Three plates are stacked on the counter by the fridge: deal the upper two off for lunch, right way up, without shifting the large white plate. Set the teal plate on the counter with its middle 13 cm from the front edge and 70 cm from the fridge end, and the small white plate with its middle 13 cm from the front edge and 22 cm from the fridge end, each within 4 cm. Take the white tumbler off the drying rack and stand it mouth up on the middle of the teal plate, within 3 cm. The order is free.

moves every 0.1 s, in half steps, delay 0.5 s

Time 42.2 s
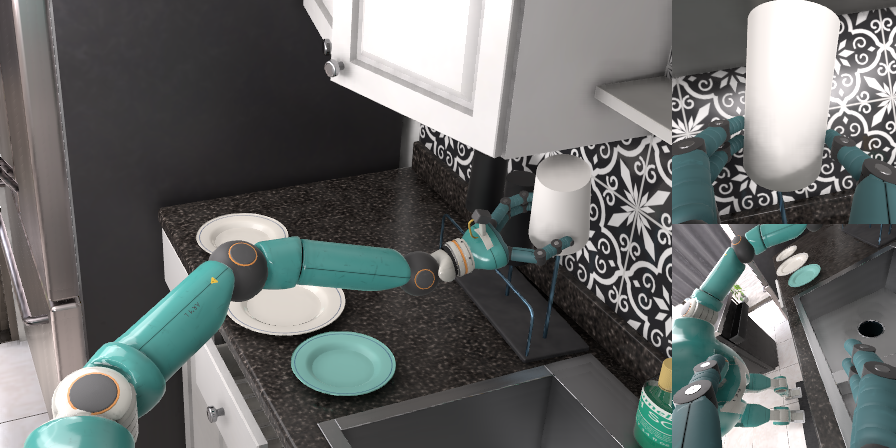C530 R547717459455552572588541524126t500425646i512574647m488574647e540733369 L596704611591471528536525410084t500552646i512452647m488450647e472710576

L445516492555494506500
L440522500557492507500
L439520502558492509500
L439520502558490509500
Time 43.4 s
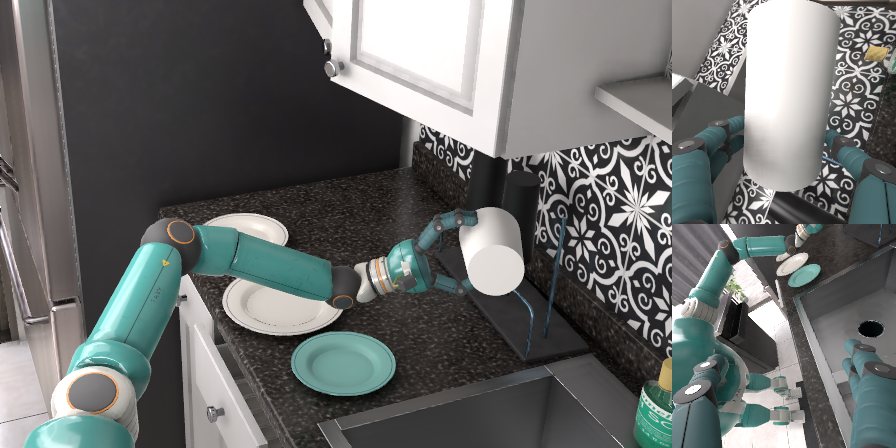C530 R547717459455552572588541524126t500425646i512574647m488574647e540733369 L565712600592462493536592486084t500552646i512452647m488450647e446706586

L438518500558490511500
L438518500560490509500
L438518500558492509500
L438518500558492509500e428508484
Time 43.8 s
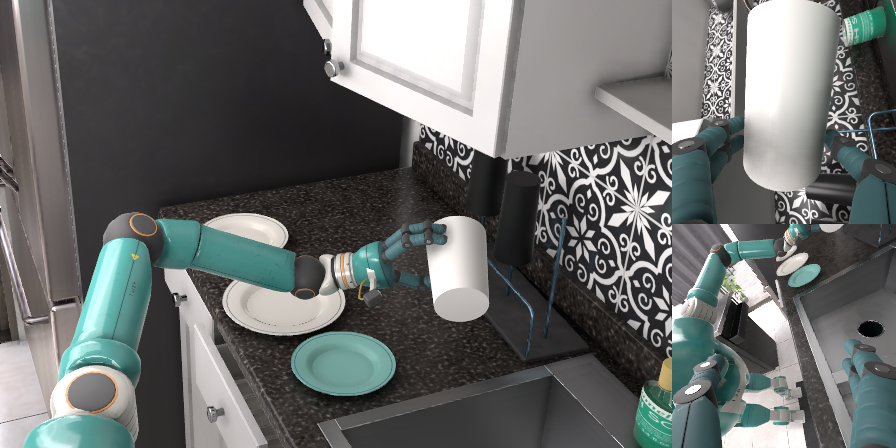C530 R547717459455552572588541524126t500425646i512574647m488574647e540733369 L551716600595473486530591530084t500552646i512452647m488450647e431705587

L438518500558490509500
L438520500558490509500
L440524498556492510500
L444528497553494508500
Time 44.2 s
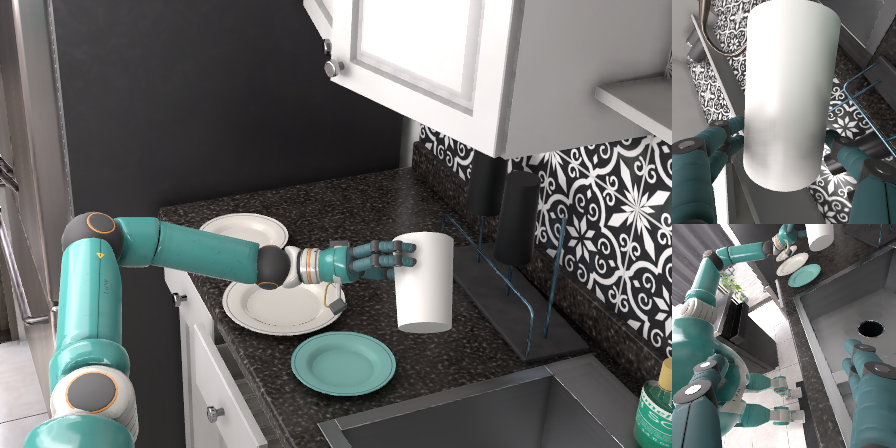C530 R547717459455552572588541524126t500425646i512574647m488574647e540733369 L538721600598487485520571568084t500552646i512452647m488450647e416704585

L454540494544496504500
L460552495535498502500
L470554495525500500500e478528493
L478552495518502500500
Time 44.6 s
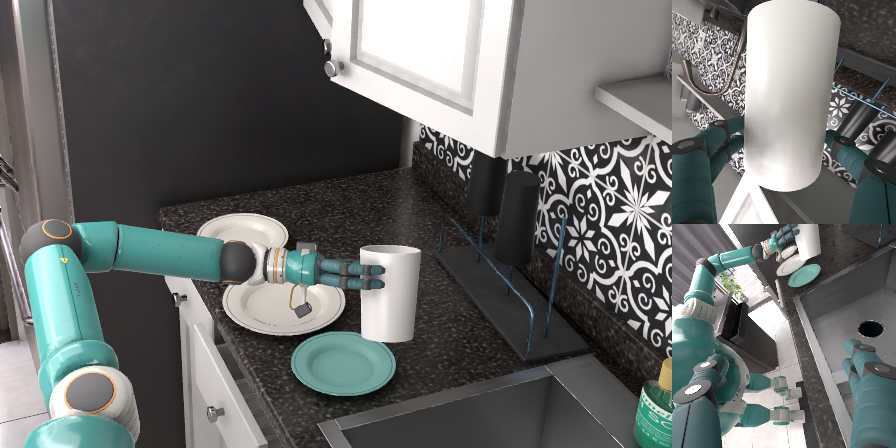C530 R547717459455552572588541524126t500425646i512574647m488574647e540733369 L525725600599500489510536593084t500552646i512452647m488450647e401706581

L489546496510502500500
L496540499
L500528500
L500516500
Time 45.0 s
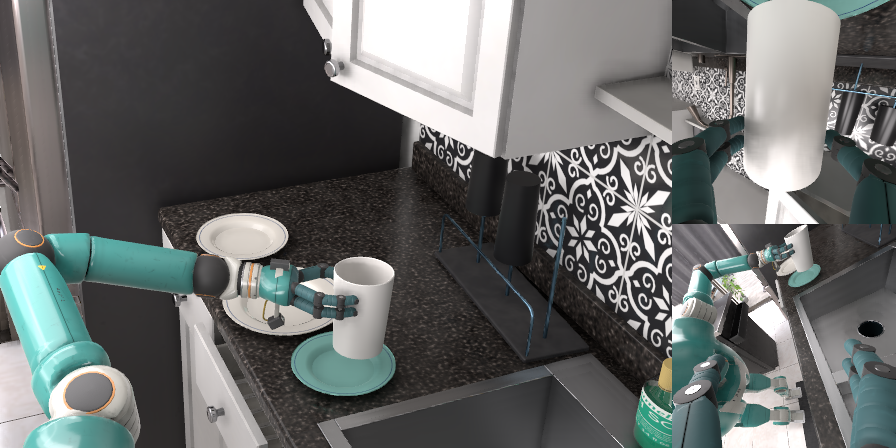C530 R547717459455552572588541524126t500425646i512574647m488574647e540733369 L515735599600505493507506600084t500552646i512452647m488450647e391708577

L500506500
L500502500
hold
hold
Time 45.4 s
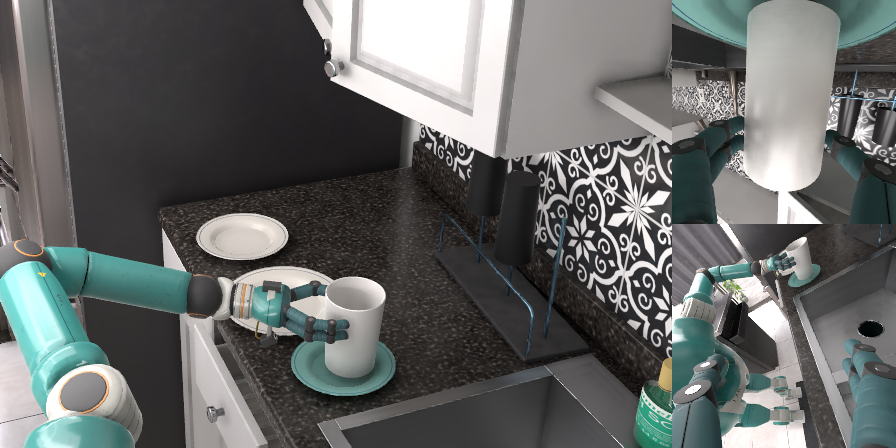C530 R547717459455552572588541524126t500425646i512574647m488574647e540733369 L513744598600505492508500600084t500552646i512452647m488450647e390713577

L498502499
L493502496
L488504491
L485504489
L486506485e486498491
L486506483e490494492
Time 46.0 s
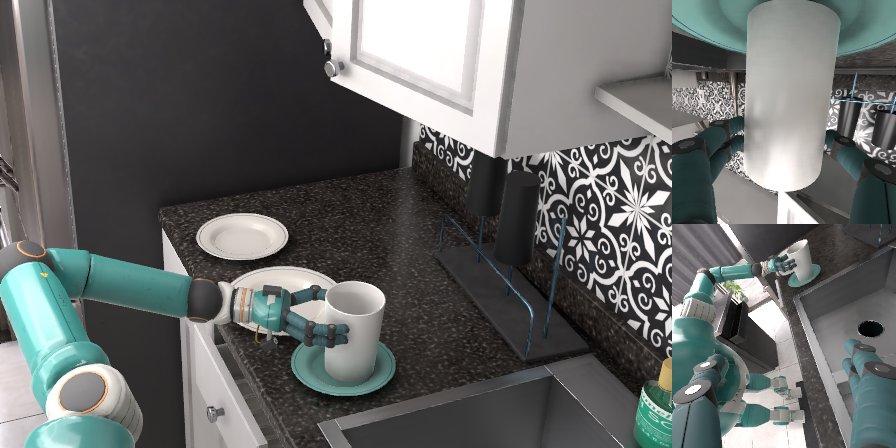C530 R547717459455552572588541524126t500425646i512574647m488574647e540733369 L513745598600505492508500600084t500552646i512452647m488450647e390713578

L487504480e488494491
L487504478e488494491
L487506478e488494491
L489504478e488494491
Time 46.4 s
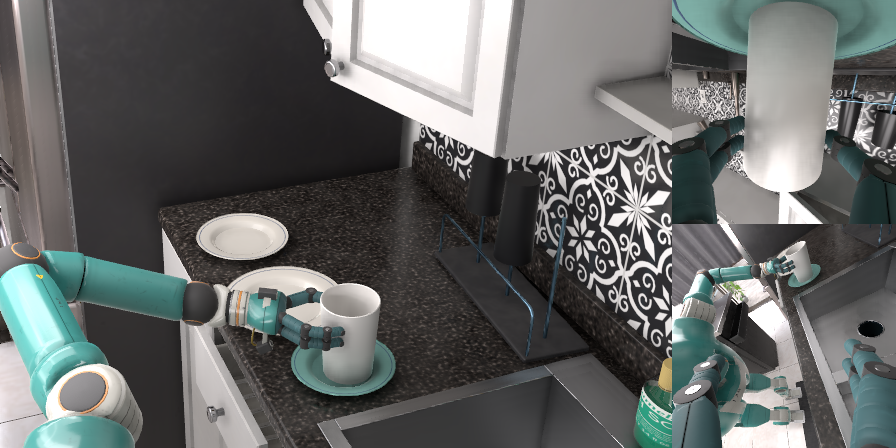C530 R547717459455552572588541524126t500425646i512574647m488574647e540733369 L510746597600505492508500600084t500552646i512452647m488450647e388714576

L489504478e488494491
L489506480e488494491
L491506486e492492494
L493506489e497492497
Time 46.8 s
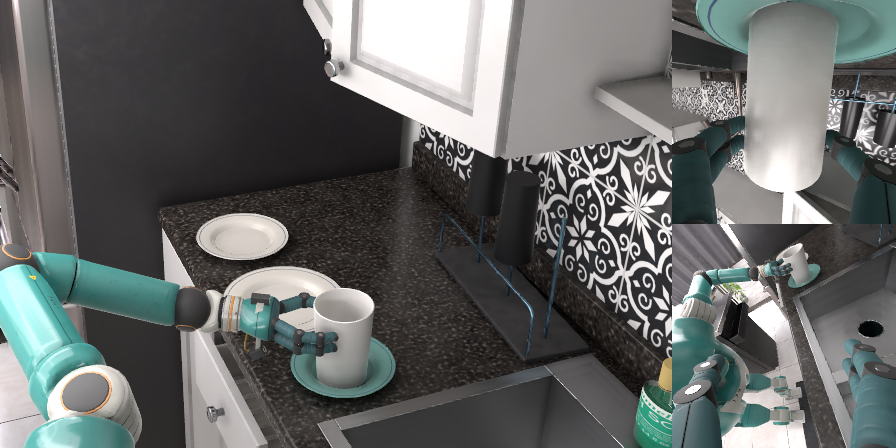C530 R547717459455552572588541524126t500425646i512574647m488574647e540733369 L508746593600505492508500600084t500553646i512452647m488450647e385713574

Le500494498
hold
L500504500t500484500i500511499m500512500
hold
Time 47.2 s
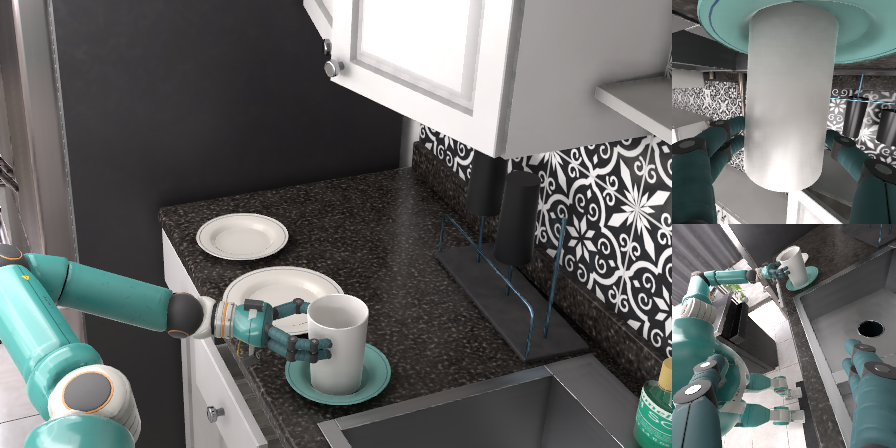C530 R547717459455552572588541524126t500425646i512574647m488574647e540733369 L505746588600505493507500600084t500553646i512452647m488451647e383712572

hold
L503504505
L504504509e512490507
L504506509e516486509
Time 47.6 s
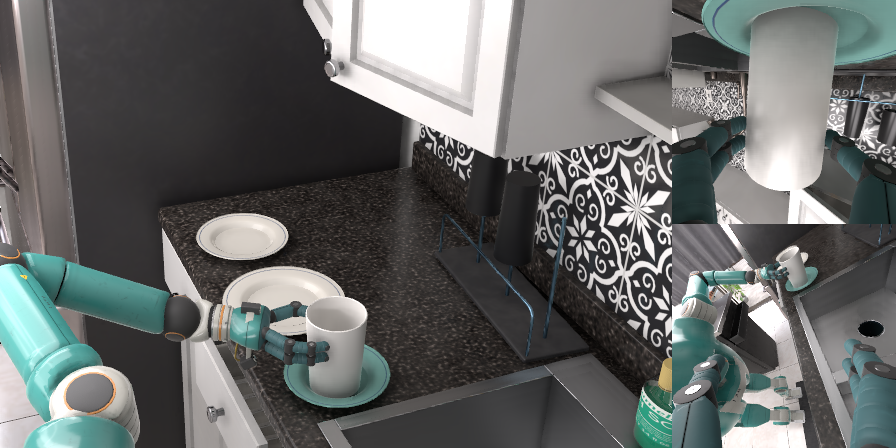C530 R547717459455552572588542524126t500425646i512574647m488574647e540733369 L505746587600505493507500600082t500552646i512453647m488451647e382711572

L504506509t500488500i500508500m500509500e514488507
Lt500496500i500503500m500503500
L501506504t500501500i500499500m500499500
Lt500502500i500498500m500498500
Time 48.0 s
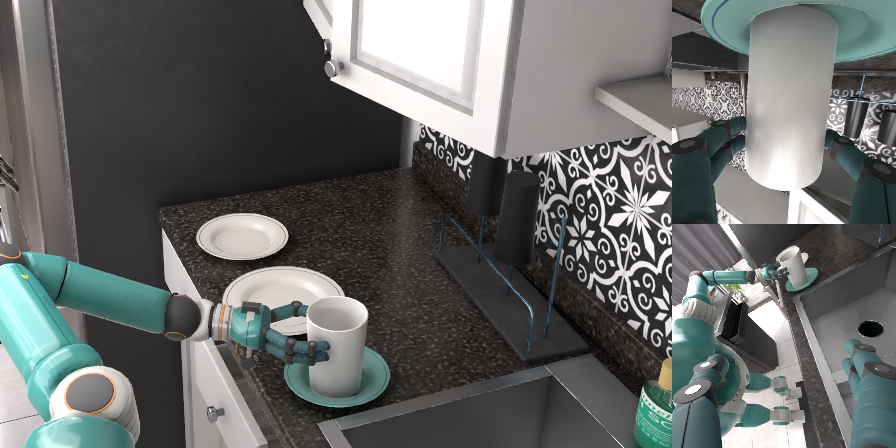C530 R547717459455552572588541524126t500425646i512574647m488574647e540733369 L505746587600505492508501600081t500551646i512453647m488452647e382710572

Lt500503500i500497500m500497500
Lt500504500i500496500m500496500
L502500500502500500500t500504500i500494500m500496500
Lt500502500m500497500
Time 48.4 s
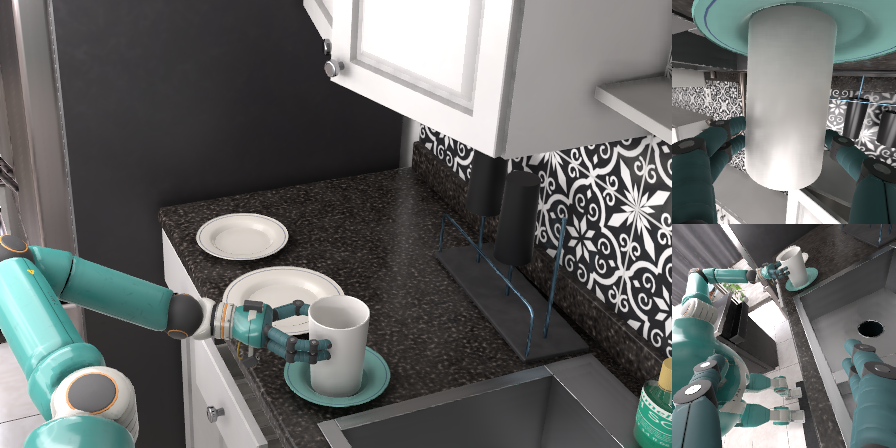C530 R547717459455552572588541524126t500425646i512574647m488574647e540733369 L505746588600505492508501600083t500552646i512452647m488451647e385708573

hold
hold
L500498500t500503500i500497500m500496500
L498490500t500511500i500488500m500488500
L494480501t500511500i500488500m500488500
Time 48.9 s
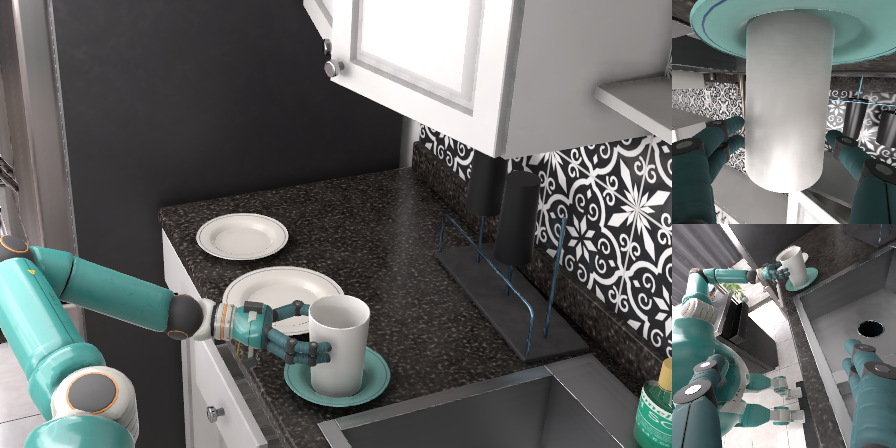C530 R547717459455552572588541524126t500425646i512574647m488574647e540733369 L506747589600505493508500600092t500556646i512448647m488447647e385708573

L490460500
L486440501
L484426502
L484422500
L484424500m500499500
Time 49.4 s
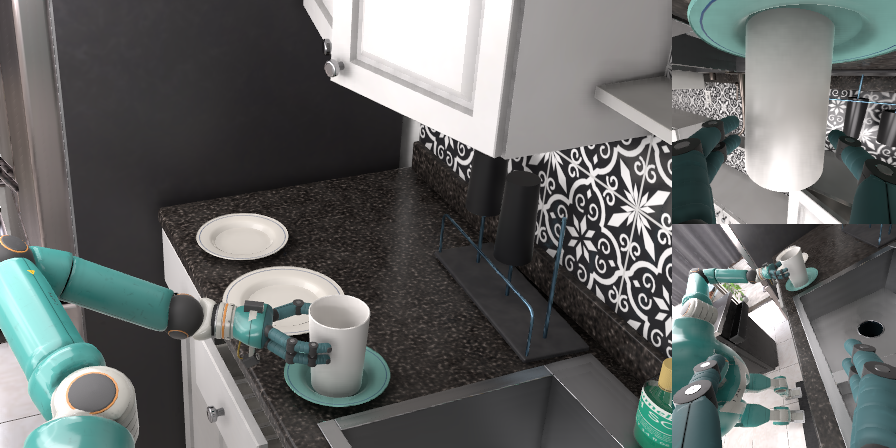C530 R547717459455552572588541524126t500425646i512574647m488574647e540733369 L505746589600505493508500600102t500561646i512441647m488441647e384708573

L486434501
L490452500
L494470501
L496486501
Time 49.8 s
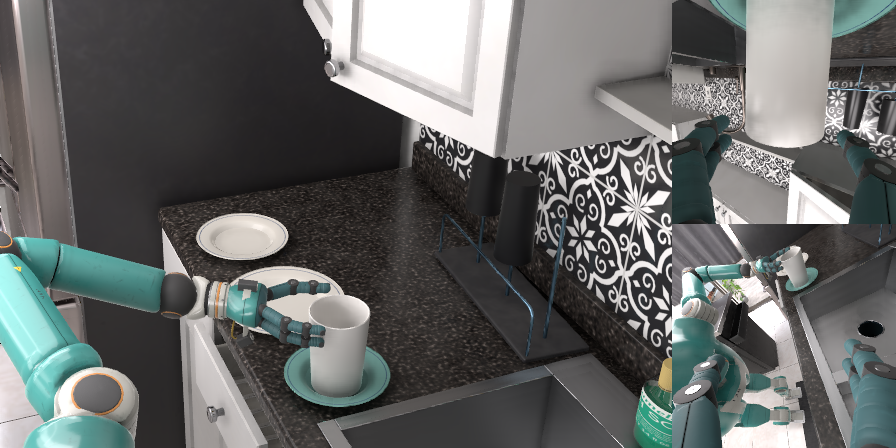C530 R547717459455552572588541524126t500425646i512574647m488574647e540733369 L503734589600505493507500600118t500568646i512433647m488433647e381702568

hold
L500500500
hold
hold
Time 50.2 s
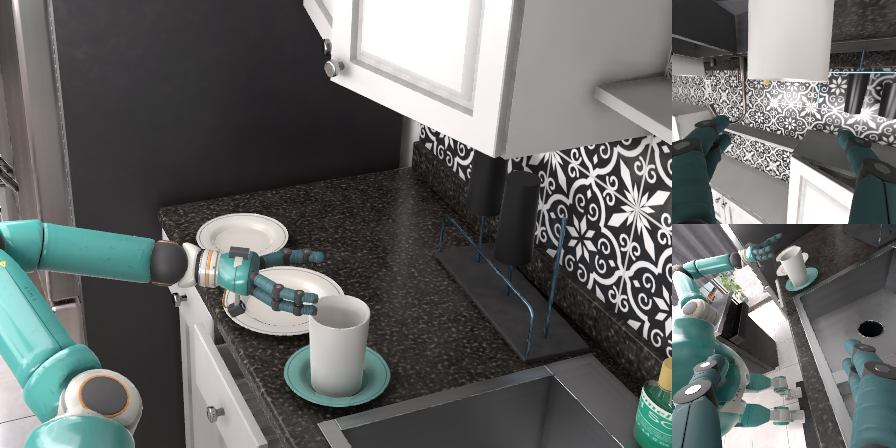C530 R547717459455552572588541524126t500425646i512574647m488574647e540733369 L500721589600506493507499600119t500568646i512433647m488432647e378695562

hold
hold
hold
hold
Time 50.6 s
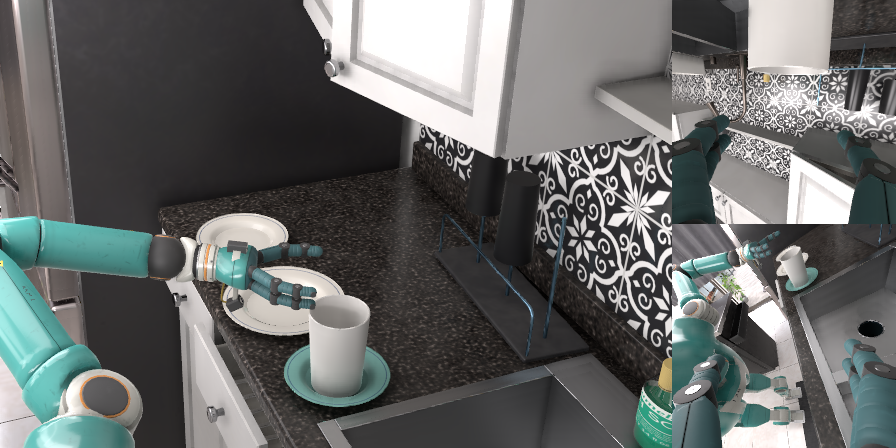C530 R547717459455552572588541524126t500425646i512574647m488574647e540733369 L499719589600505492508499600119t500568646i512433647m488432647e377694561

hold
hold
hold
hold
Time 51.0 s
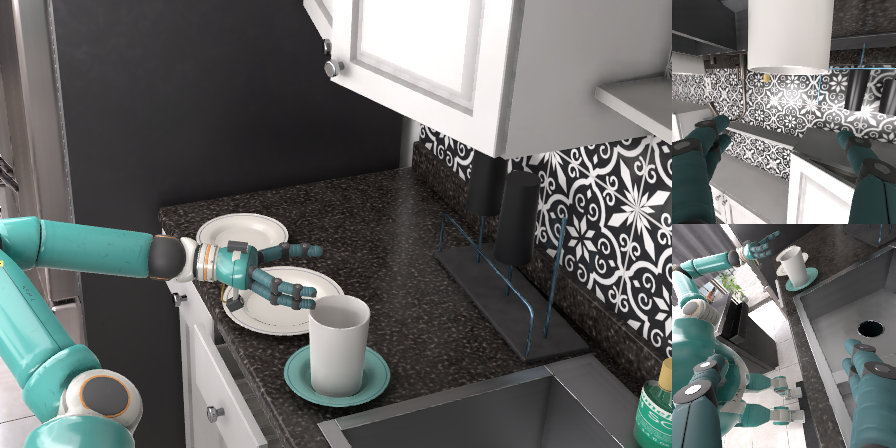C530 R547717459455552572588541524126t500425646i512574647m488574647e540733369 L499719589600505492508499600119t500568646i512433647m488432647e377694561

hold
hold
hold
hold
